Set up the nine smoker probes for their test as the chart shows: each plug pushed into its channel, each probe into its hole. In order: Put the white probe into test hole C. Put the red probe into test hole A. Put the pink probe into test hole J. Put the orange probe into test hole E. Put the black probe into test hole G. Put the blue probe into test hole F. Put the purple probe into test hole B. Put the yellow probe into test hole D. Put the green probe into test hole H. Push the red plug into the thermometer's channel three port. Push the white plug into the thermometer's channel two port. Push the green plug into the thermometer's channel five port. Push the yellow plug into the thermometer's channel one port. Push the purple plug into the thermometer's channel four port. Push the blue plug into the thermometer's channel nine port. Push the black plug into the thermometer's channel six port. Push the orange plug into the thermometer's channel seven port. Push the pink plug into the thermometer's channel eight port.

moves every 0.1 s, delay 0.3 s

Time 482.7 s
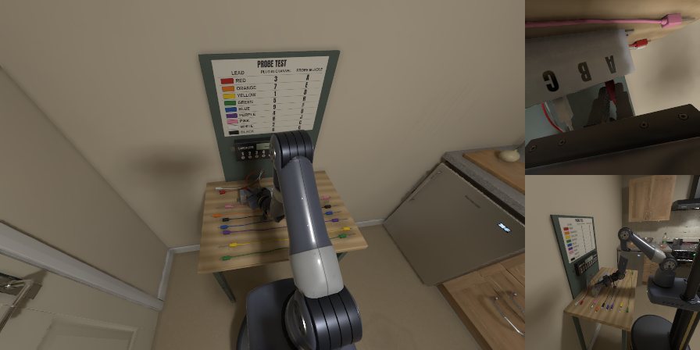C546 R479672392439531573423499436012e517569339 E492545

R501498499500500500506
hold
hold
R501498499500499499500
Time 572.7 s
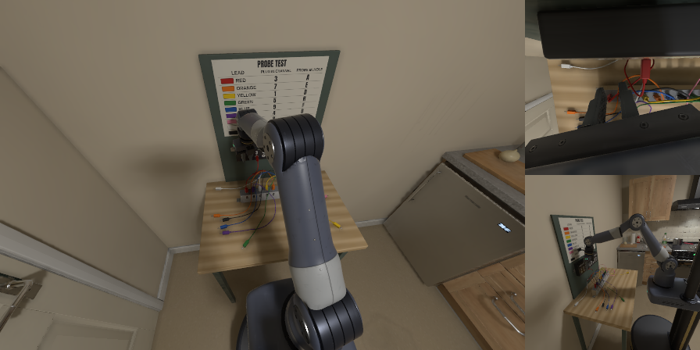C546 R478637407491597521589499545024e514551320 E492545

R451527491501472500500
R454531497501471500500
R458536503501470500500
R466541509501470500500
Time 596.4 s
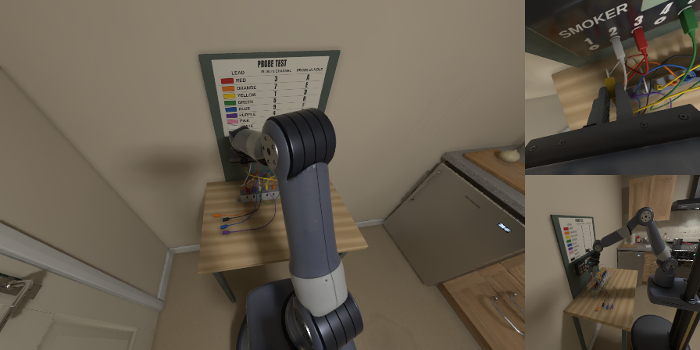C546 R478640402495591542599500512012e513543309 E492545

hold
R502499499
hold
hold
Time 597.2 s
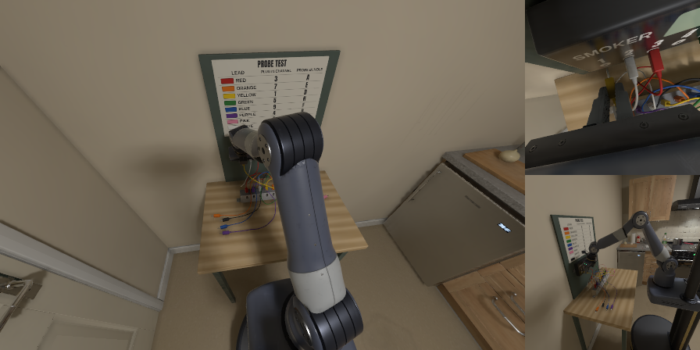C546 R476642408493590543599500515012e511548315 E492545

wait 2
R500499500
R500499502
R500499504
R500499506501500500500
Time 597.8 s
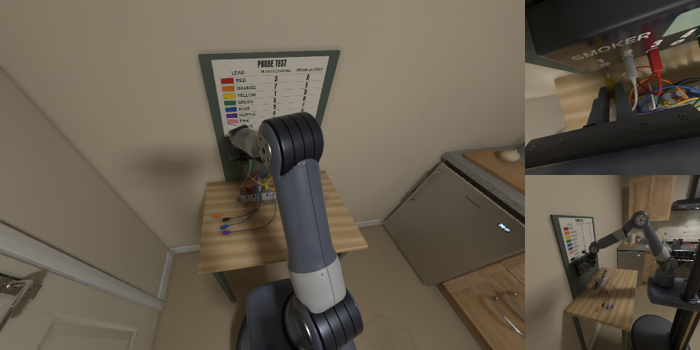C546 R477642408493590543599500515012e511548315 E492545

R500500507502500500500
R500500508502500500500
R500499509
R500499509
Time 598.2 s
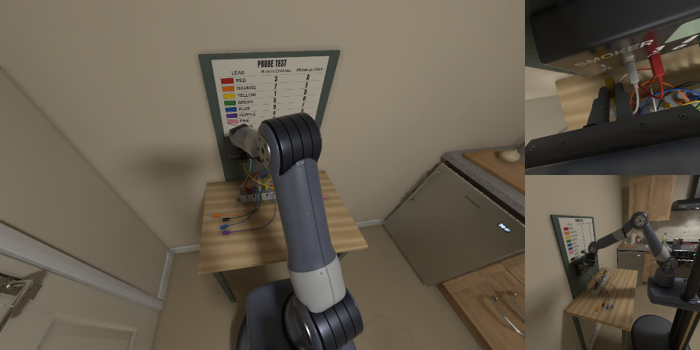C546 R476642410493590543599500515012e511549316 E492545

R500499509
R500500510502500501500
R500500508504500501500
R500500506505500501500
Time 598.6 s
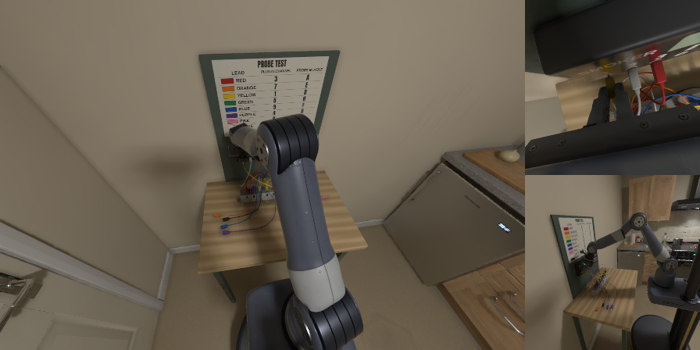C546 R476642413494590543599500515012e510550318 E492545

R500499502503500501500
R501499499500500500500
R501499498499500500500
hold
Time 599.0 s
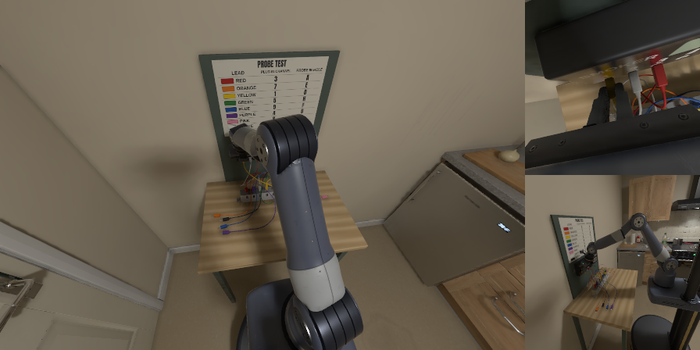C546 R476642414493589545599500515012e510550319 E492545

hold
hold
hold
hold
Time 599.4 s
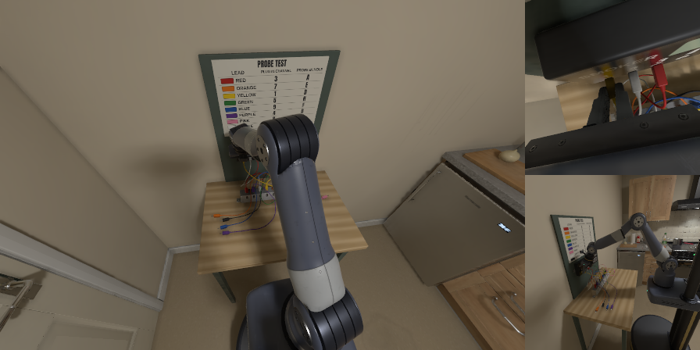C546 R476642413493589545599500515012e511550318 E492545

R501499498
hold
hold
R501499498500500500510
R501499498500500500506
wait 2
R501492496500499500500
R501479490499497500500
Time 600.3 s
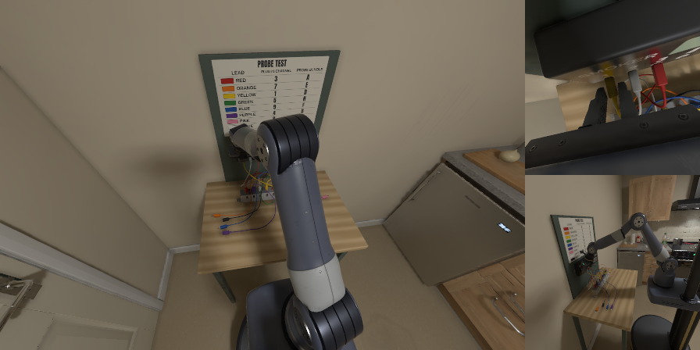C546 R476642413493589545599500515018e511550318 E492545

R498476476497489499500
R492486458495477499500
R488500447494469499510
R486511443495466499500
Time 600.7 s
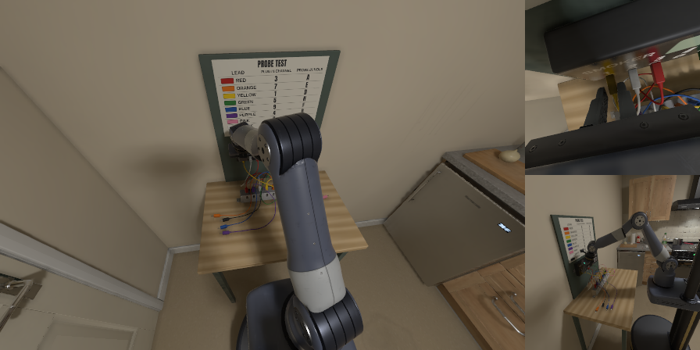C546 R476638411492589544598500517018e512548315 E492545

R485519444496465499500
R485523445497465500500
R486526446498466501500
R486528447499466501500
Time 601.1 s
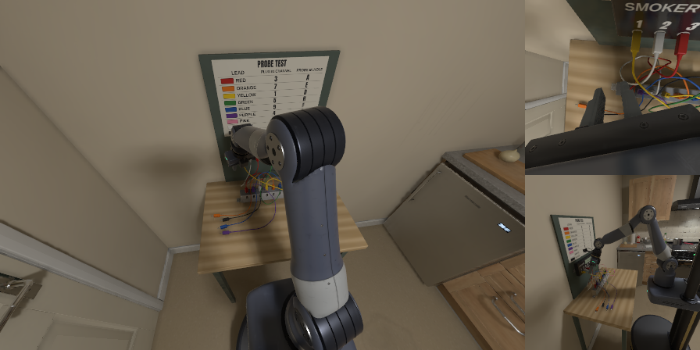C546 R472636394480592533587501550026e515541305 E492545

R487531449500466502500
R488535451500466503500
R490540456501468503500
R491545461502471504500
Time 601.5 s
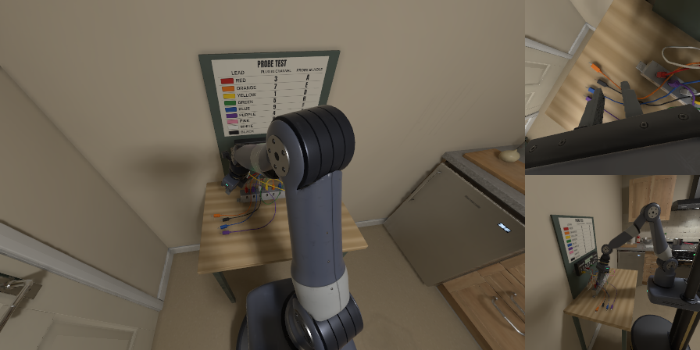C546 R465648368466593515545503589028e515539301 E492545

R493546470502477504500
R497545482501485503500
R499532492501492502500
R501515497
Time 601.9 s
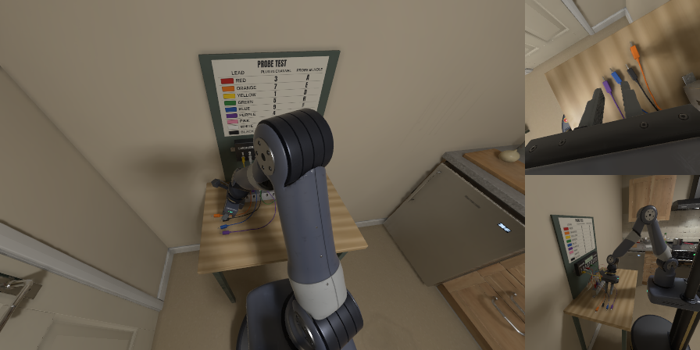C546 R460665348459591498500502600028e510543306 E492545

R501502498
hold
hold
hold
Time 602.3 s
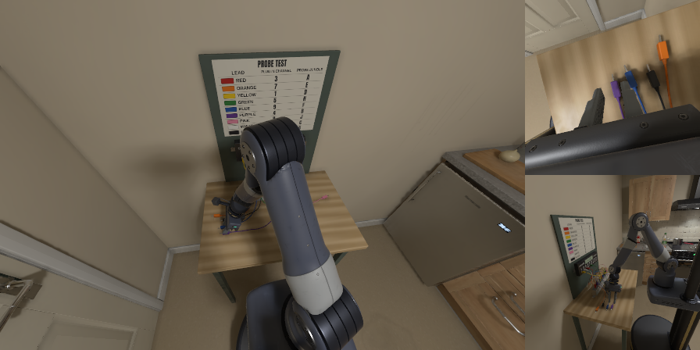C546 R459679343457590493485500599028e504550315 E492545

R501499500
R501499501
hold
hold
hold
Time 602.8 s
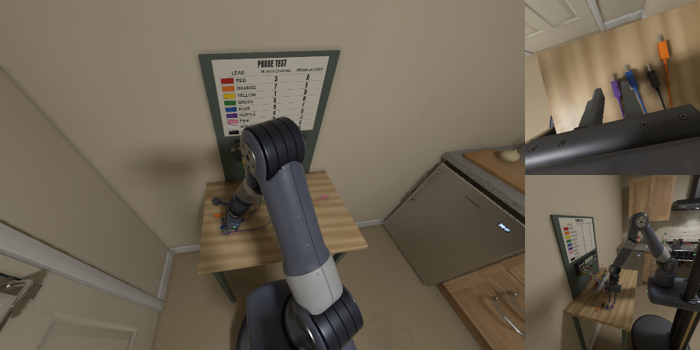C546 R459679343457590493485500599028e504550315 E492545

R501511499500501500496
R502522498500502500500
R502524499
R502518499
R501511499500500500500
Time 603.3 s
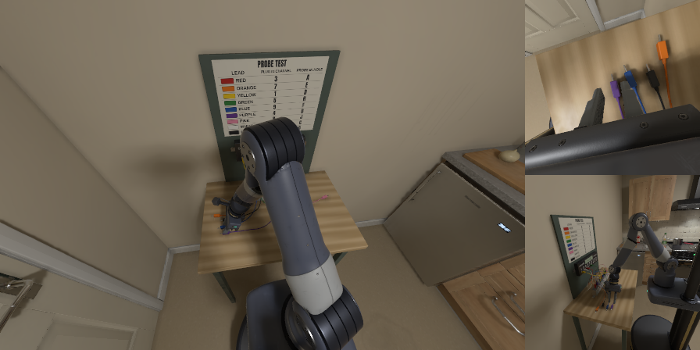C546 R459679344457590493485500599028e503551316 E492545

R501505500500500500476
R501501500
hold
hold
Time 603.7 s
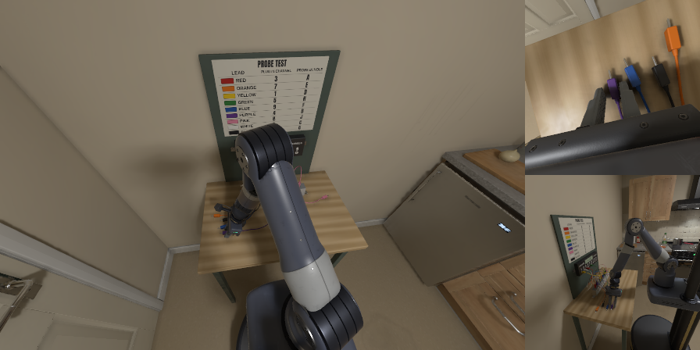C546 R459689343457590494487501599024e500557321 E492545

hold
hold
R502483500500502500500
R504465501499506499500
R511451505498512498500
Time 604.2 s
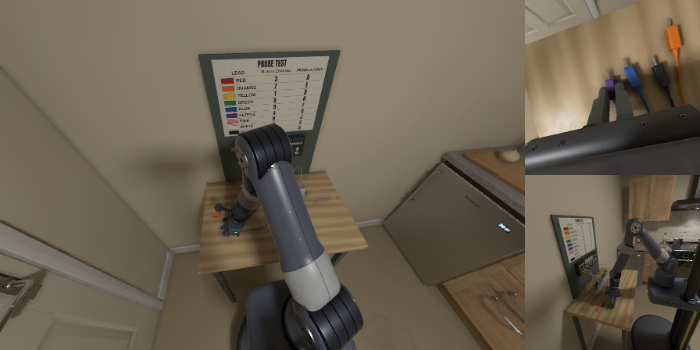C546 R459690343457590494487500599012e500557321 E492545

R519446511498519498500
R525448520498524498500
R529453526498527497500
R532458533498529497500
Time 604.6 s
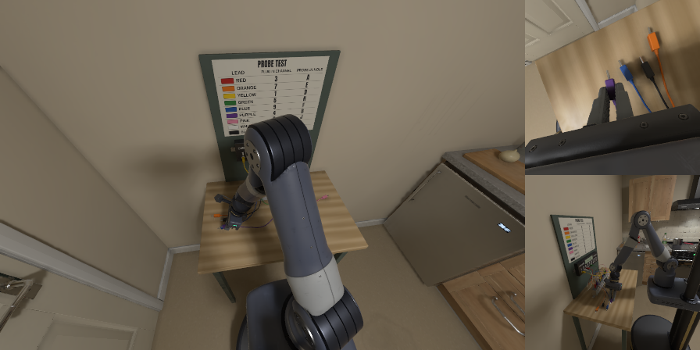C546 R462674345458591498500502600012e506548313 E492545

R534462537499530498500
R534467541500530498500
R535471544500531499500
R535475546501531499500
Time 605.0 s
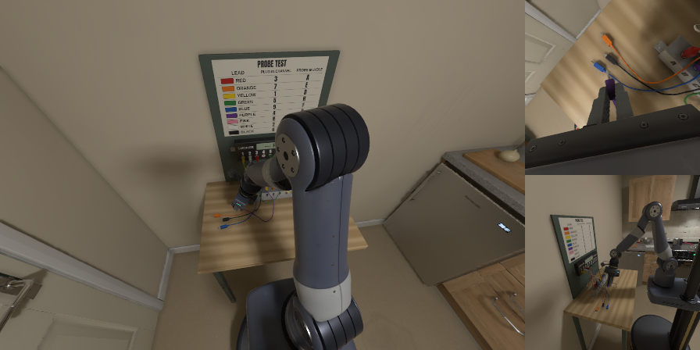C546 R474654358463592512540504592012e518537299 E492545

R534478549502531499500
R533483552503532500500
R530490553503532500500
R525498555504529500500
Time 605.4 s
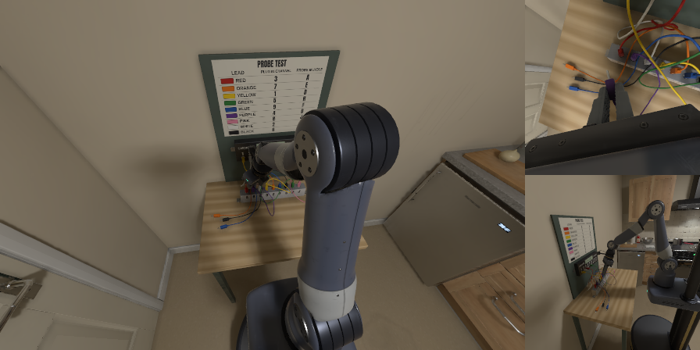C546 R489642377474593527576503564012e524535296 E492545

R519504556504525500500
R509509547503516500500
R502510534502507500500
R499506517
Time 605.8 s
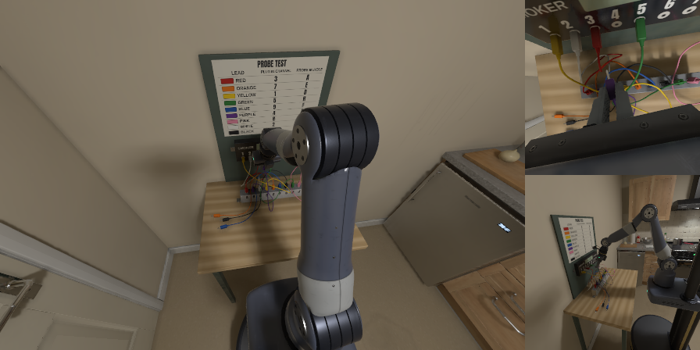C546 R501639400489591540597501525012e524539304 E492545

R500502505501500500500
R500500499
hold
hold
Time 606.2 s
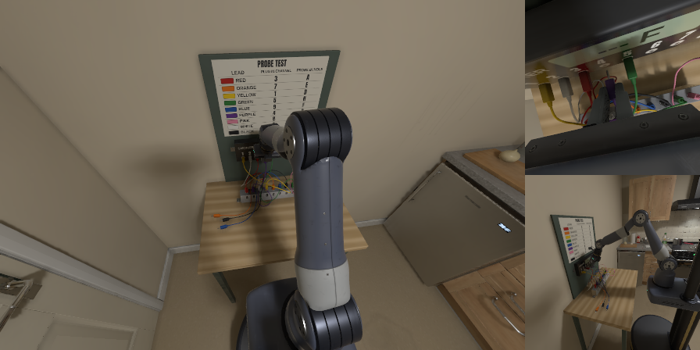C546 R502642412493590542599501515012e522545315 E492545

hold
R500500499
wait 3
R501500500
R500499502
R500499505
R500499506
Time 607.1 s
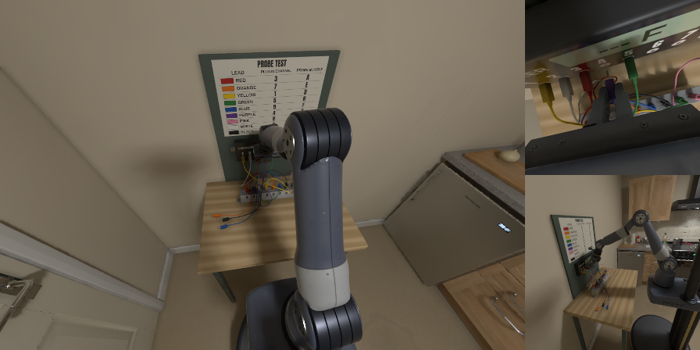C546 R502642412493590543599501515012e522545316 E492545

R500499508501500500500
R499499508502500500500
R499499509
R499499509
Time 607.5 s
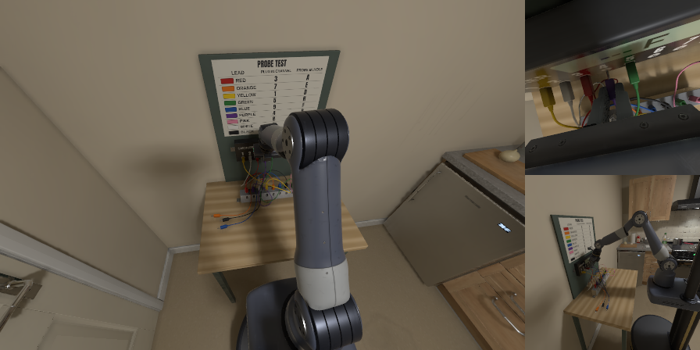C546 R501642414493590543599501515012e522546317 E492545

R499499509
R499500510503500501500
R499500508504500501500
R500499505505500501500
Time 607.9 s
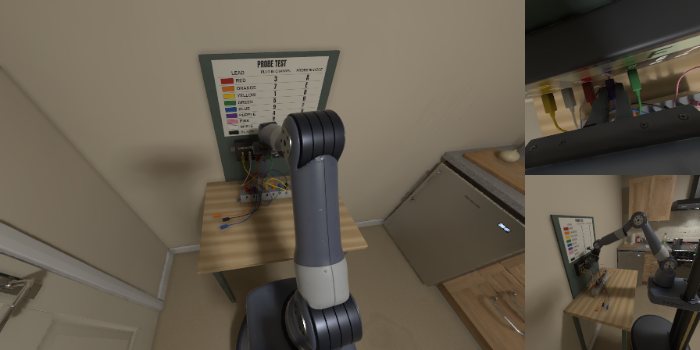C546 R501642417493590543599500515012e521548319 E492545

R500499502503500500500
R501499498500500500500
R501499498499500500500
R501499498
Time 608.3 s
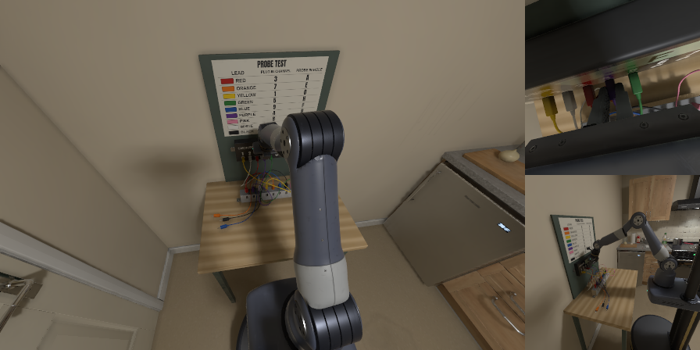C546 R501642418493589545599500515012e521548320 E492545

R501499498
hold
R501499498500500500510
R501499498500500500506
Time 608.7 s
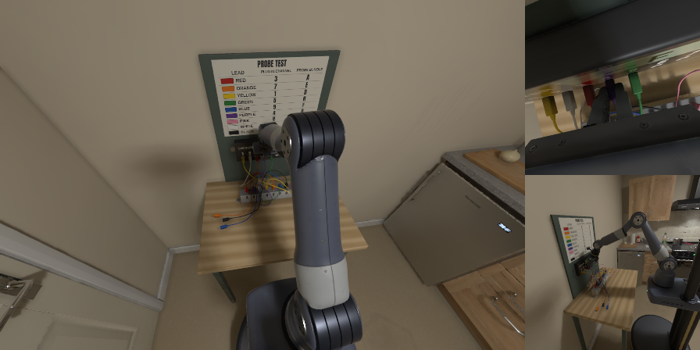C546 R501642418493589545599500515012e522548319 E492545

hold
hold
R500497498
R500486493499498500500
R497476486499494499500
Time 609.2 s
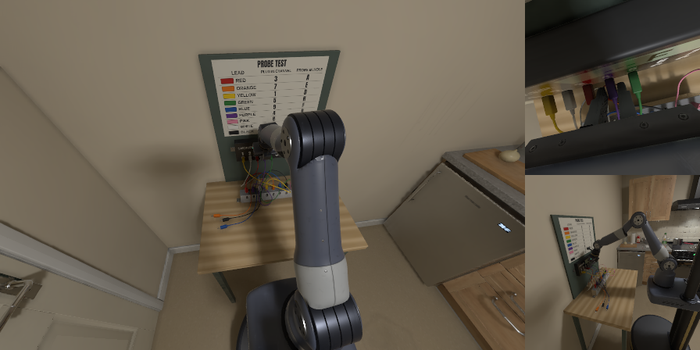C546 R501642417493589545599500515018e522548319 E492545

R487479471498484498500
R475489458496474497510
R469499451495469496500
R467508450496468497500
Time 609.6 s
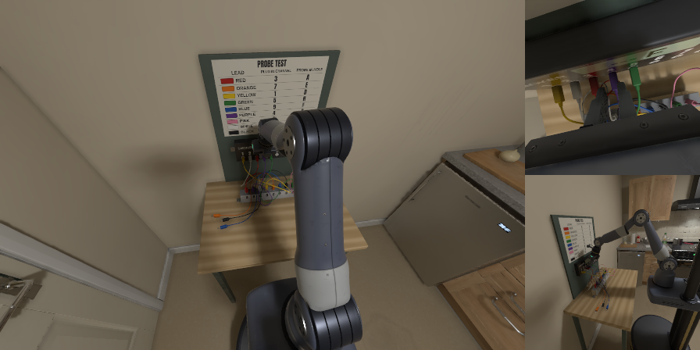C546 R500636413491590543598499522018e522545315 E492545

R466513451496468498500
R466515452497468498500
R467517453497468499500
R467519453497467500500
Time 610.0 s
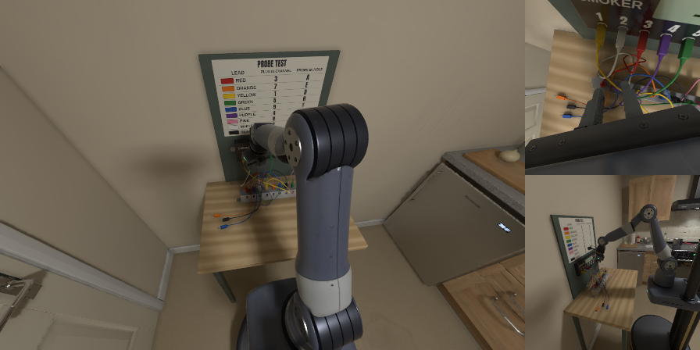C546 R486636393478593531578497563028e522539305 E492545

R468522455498467501500
R468527456498466503500
R470532460498467504500
R473538463499467505500
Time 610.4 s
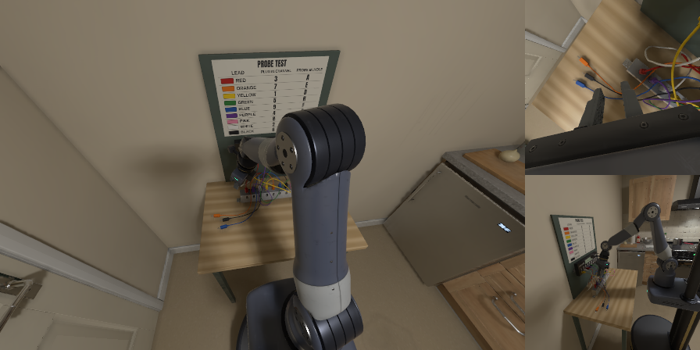C546 R472644372469594514539499592028e518538301 E492545

R478545471500471505500
R484550479500476505500
R490549488499483504500
R496541494500491503500
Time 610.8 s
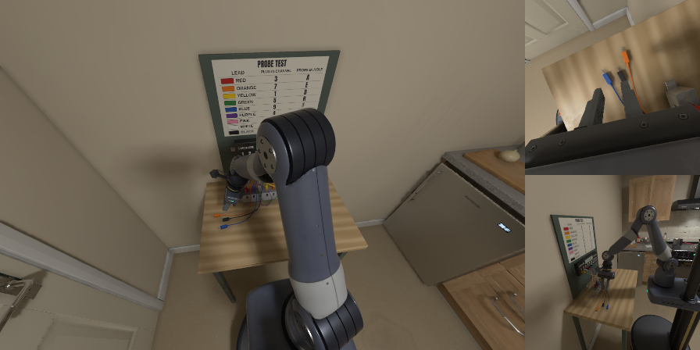C546 R459659356461592495491501600028e512542306 E492545

R500524498500496502500
R501507499
hold
R501499499
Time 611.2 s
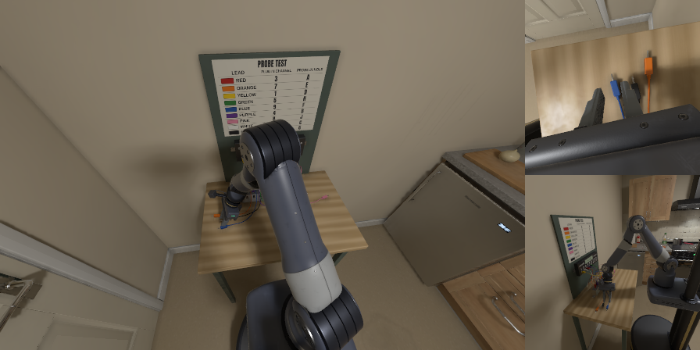C546 R455677351459590487470501596028e503553318 E492545

hold
hold
hold
R502498500
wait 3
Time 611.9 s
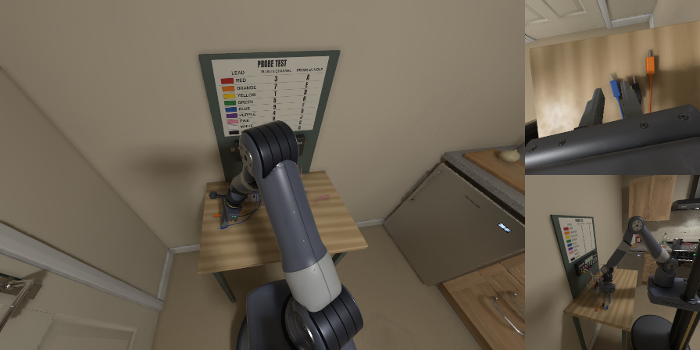C546 R455679351459590486470501595028e503554320 E492545

R500511499
R500523499501501500500
R501524500
R501519500
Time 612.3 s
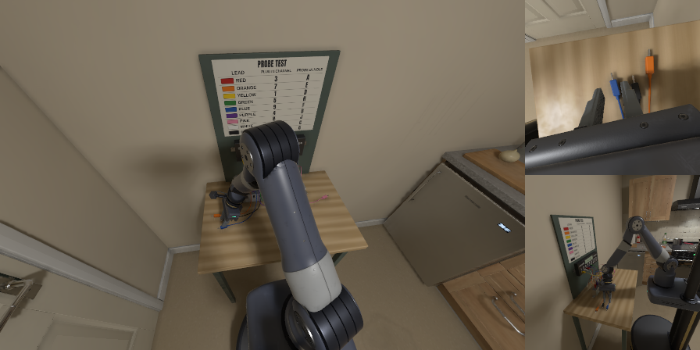C546 R456679351458590486470501595028e503554320 E492545

R501512500
R501505499500500500472
hold
hold
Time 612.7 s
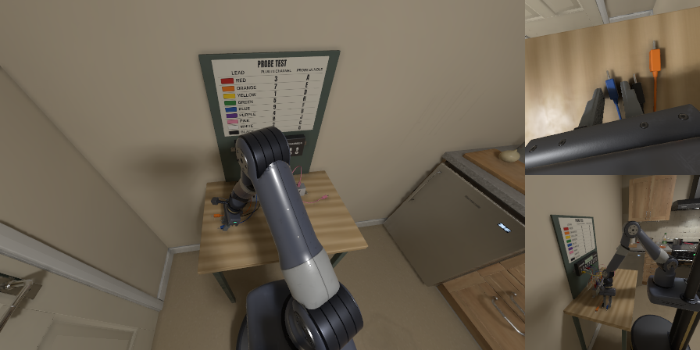C546 R456689351459590487470500596028e500560324 E492545

hold
hold
hold
hold
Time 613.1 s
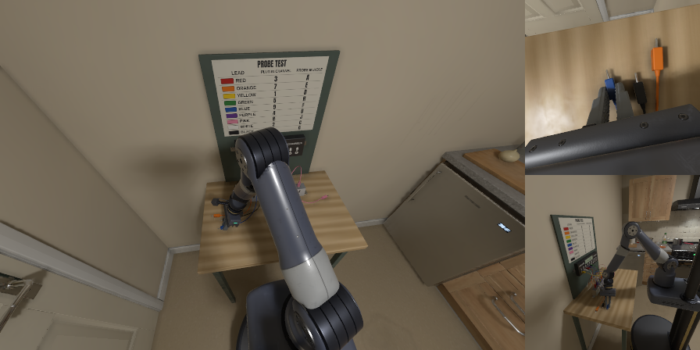C546 R456690351459590487470500595012e499561325 E492545

hold
R502485499500502500500
R505468499500504500500
R515456496500509499500
R524451496500515498500
R533452498500519498500
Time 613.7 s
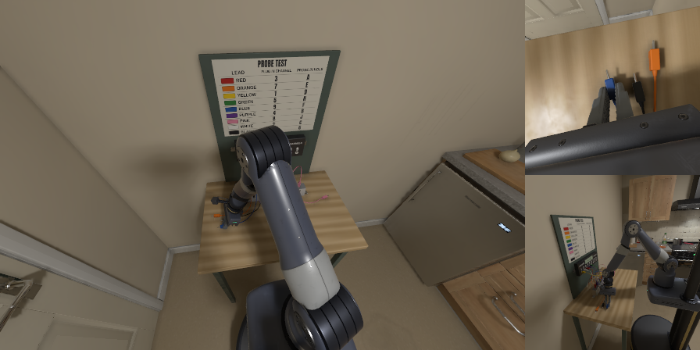C546 R456686351458590488472501596012e500559323 E492545

R540457502499521498500
R545463508499523498500
R547468513500525497500
R548473518500525498500
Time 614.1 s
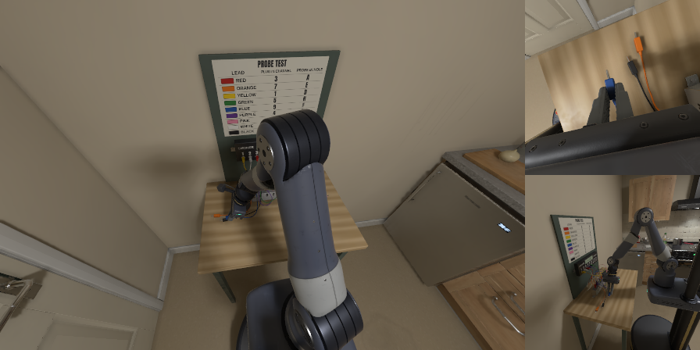C546 R467665350459591498496501600012e511544309 E492545

R550476523500525498500
R550480527500525498500
R549483530500524499500
R548485533500524500500
